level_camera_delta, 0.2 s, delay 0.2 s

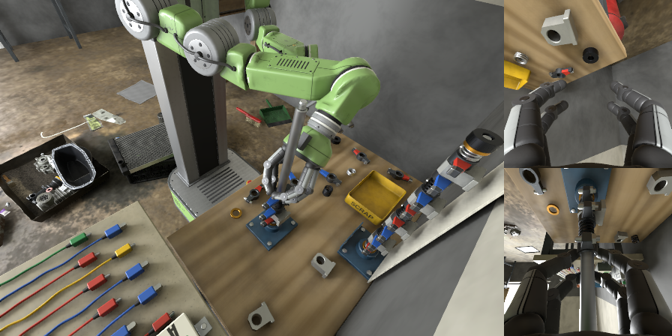R 73 395 281, -49 74 -46, 69 0 -73, 22, tips 18 -19 146, 18 19 146, -18 7 142, -18 -6 142. L 332 462 640, 67 75 0, 0 0 100, 64, tips 19 40 147, 18 -40 147, -18 -40 146, -18 40 146. Base. Camera 1285, 4 75 66, 100 -5 0

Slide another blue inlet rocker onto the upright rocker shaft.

R500509500500503499485t500509497i501489496m500502501r500499501 L500500500t500500500i500500500m500500500r500500500 B500500500
